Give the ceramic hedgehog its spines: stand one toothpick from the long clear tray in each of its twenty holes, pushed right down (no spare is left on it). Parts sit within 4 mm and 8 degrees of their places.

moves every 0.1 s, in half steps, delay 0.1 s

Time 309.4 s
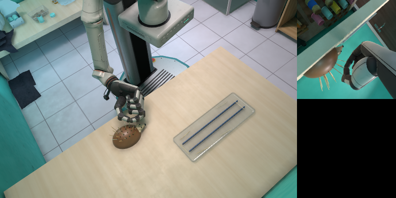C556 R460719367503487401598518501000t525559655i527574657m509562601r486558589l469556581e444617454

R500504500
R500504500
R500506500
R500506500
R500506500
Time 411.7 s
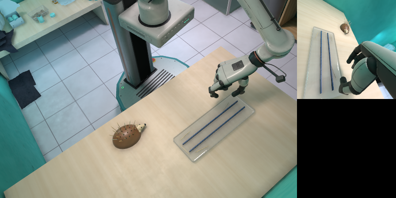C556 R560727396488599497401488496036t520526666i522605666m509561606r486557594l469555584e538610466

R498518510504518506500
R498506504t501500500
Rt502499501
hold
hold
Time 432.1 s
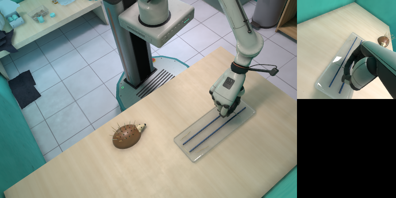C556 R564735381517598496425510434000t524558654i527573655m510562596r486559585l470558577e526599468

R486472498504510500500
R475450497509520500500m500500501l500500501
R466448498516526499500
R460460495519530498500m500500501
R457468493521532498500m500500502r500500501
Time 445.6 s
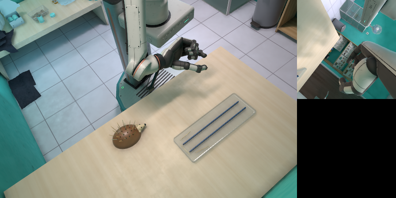C556 R540701424598518488508521597038t521525667i521608669m509562605r486558593l470555585e482594462

R501518536499466517500
R496518529499468517500
R491520524496468518500
R487520518495466520500
R484520515495466520500
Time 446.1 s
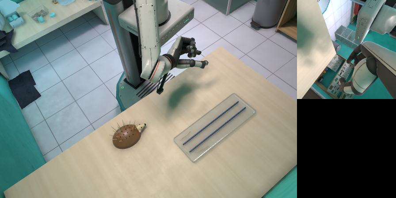C556 R539707434592534518474522594038t521525667i521608669m509562605r486558593l470555585e488594461

R481518507495468520500
R479520502493470521500
R478520494493470521500
R475518487492470523500
R474518479490470522500
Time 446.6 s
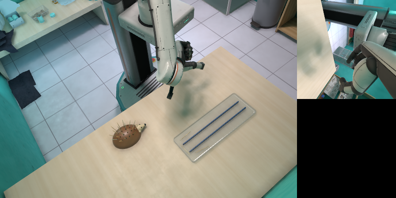C556 R532714436575552541444519580038t521525667i521608669m509562605r486558593l470555585e494596458

R475518473488472521500
R474516466487472523500
R474514460487474525500
R481510465489480519500
R492504483494490508500
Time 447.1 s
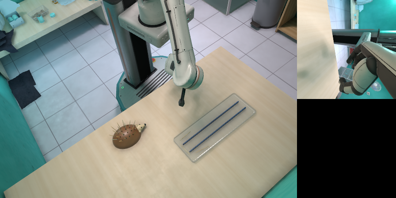C556 R524719427550570551422512561038t521525667i521608669m509562605r486558593l470555585e501599456

hold
hold
hold
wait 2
R495500502
hold
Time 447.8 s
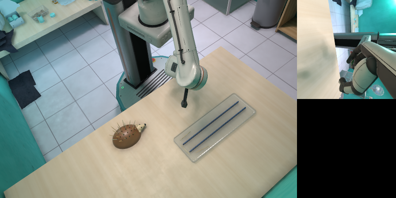C556 R523720426548572551420512559038t521525667i521608669m509562605r486558593l470555585e502600455

hold
hold
R491502476493490510500
R482506448486478520500
R480508434483474523500
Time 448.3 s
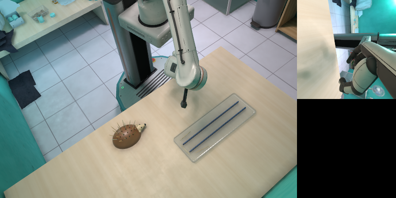C556 R521720424545574551418511557038t521525667i521608669m509562605r486558593l470555585e503600455

R484506429481474522500
R488504422478476523500
R492502417478478523500
R496500412477478522500
R500496405475478521500
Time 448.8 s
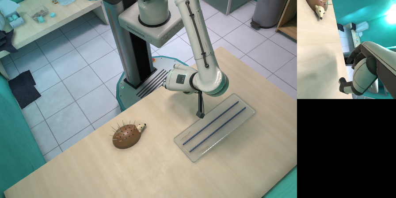C556 R516723404517588545406500535038t521525667i521608669m509562605r486558593l470555585e510607450

R507494404475478521500
R512494402473480521500
R518494403472482518500
R524494401471484515500
R531498404472486513500
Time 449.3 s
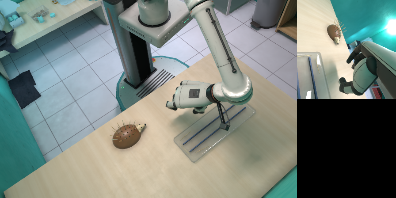C556 R517722376492596525402487518038t521525667i521608669m509562605r486558593l470555585e518618445

R536502407472486509500
R544514419476488504500
R547524431479492502500
R538536456485494500500
R524540476
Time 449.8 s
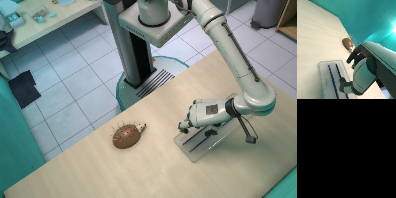C556 R526725352483598504402482511038t521525667i521608669m509562605r486558593l470555585e526637439

R513526491
hold
hold
hold
hold
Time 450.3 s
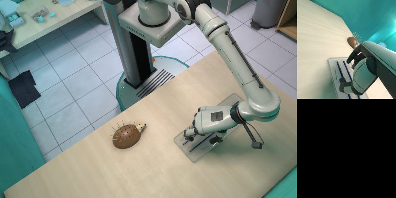C556 R530731348483599501402483510038t521525667i521608669m509562605r486558593l470555585e528643438

R499504502
R501508503
R501510503
R501508503
R500508504
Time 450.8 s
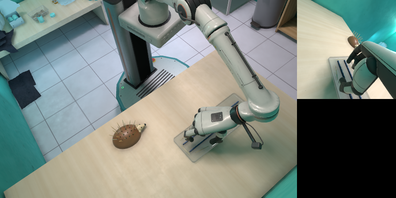C556 R530733348483599500402483510038t521525667i521608669m509562605r486558593l470555585e528644437

R500510504
R500510504
R499506502
R499504502
R499502502
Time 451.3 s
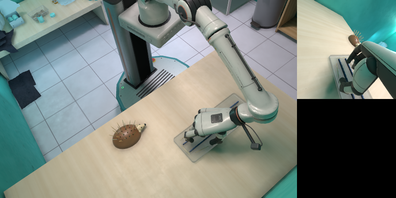C556 R530735349483599500402483510038t521525667i521608669m509562605r486558593l470555585e528645437

R499502502
R499502502
R499504502
hold
R499502502
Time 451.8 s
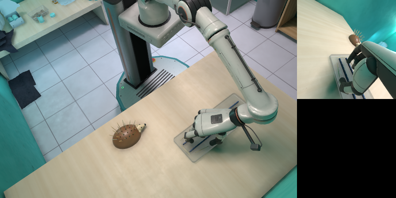C556 R530737348483599500402483510038t521525667i521608669m509562605r486558593l470555585e528646437

R499498502
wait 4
Rt501499500
R496498500
R492498498
R491498496
R491498496
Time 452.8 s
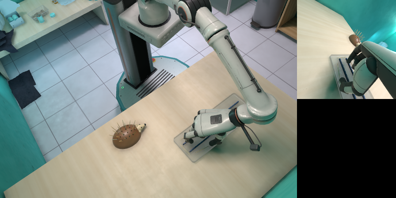C556 R530737348483599500402484510038t521525667i521608669m509562605r486558593l470555585e528646437

R489498495
R487498494
R488498497
R487498500
R487498505
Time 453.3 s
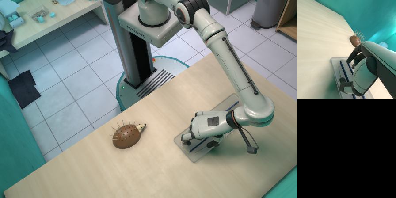C556 R527737346484599501402484510039t522525667i521608669m509562605r486558593l470555585e527646436

R489498506t500500501
R490498507t499500501
R491498509
R492500507
R496500505
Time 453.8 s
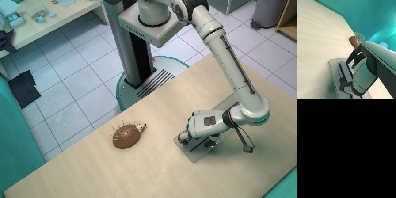C556 R524736347484599500402484510039t521525668i521608669m509562605r486558593l470555585e525642437

R498492504
R498480504
R499478502
R499486502
hold
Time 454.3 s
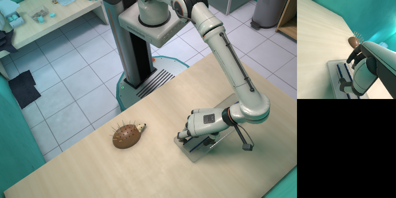C556 R524734348484599500402484510039t521525668i521608669m509562605r486558593l470555585e525640437

hold
hold
R504482495498486495500t501505491i501495490
R509468491497474492500t503511487i502489488
R513470491496468489500t503511488i502489490
R513486491497466488500t502510494i502490496
